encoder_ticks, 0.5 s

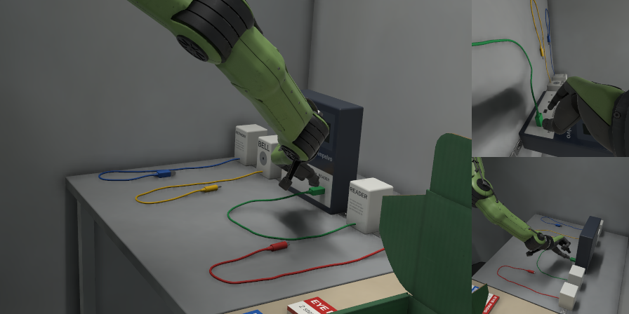R joints -30 58 61 30 -1, 341 -617 76, 55 -51 -66, 72 69 6, 11, tips 14 28 124, 15 65 125, 7 42 72, -10 40 65. Torso joints 827. Base. Camera -898 -566 484, 96 7 -29, 9 -100 4
1706,2713,2743,2386,2037,11,14,28,124,15,65,125,7,42,72,-10,40,65,827,0,0,2048

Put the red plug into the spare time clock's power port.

1584,2820,2792,2515,2068,11,15,29,124,15,66,125,6,44,74,-10,40,66,827,0,0,2048
